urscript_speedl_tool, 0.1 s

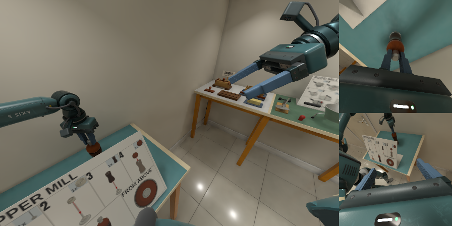R 183 103 280, -79 61 9, 17 7 98, 110. L -360 393 349, 0 100 1, -100 0 -4, 21. Base. Camera 579, 0 56 83, 100 0 0

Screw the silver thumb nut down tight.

speedl(in_tool([0.000, 0.000, 0.000, 0.00, 0.00, 0.00]), a=5) # right
rq_move(0) # right
speedl(in_tool([0.001, 0.001, 0.005, -0.04, 0.00, 0.33]), a=5) # left
rq_move(255) # left
set_base([0.000, 0.000, 0.00])
